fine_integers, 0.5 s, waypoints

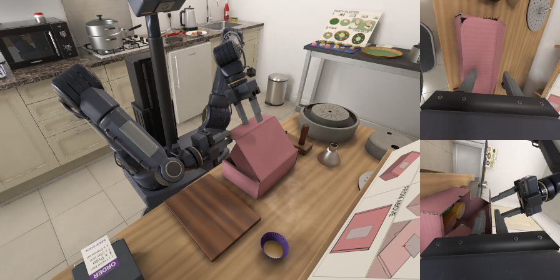R 327 22 160, -5 100 0, -25 -2 97, 18. L 340 119 192, 54 3 -84, 84 5 54, 55. Base. Camera 748 -382 586, -63 50 -60, 63 77 -3
32669,2160,16038,-3258,20999,21189,1838,33969,11944,19229,18424,19553,5756,5539,0,0,0

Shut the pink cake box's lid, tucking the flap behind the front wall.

33109,-534,16160,-3714,21071,20979,2006,33989,11939,19200,18425,19552,5757,5551,0,-3,0
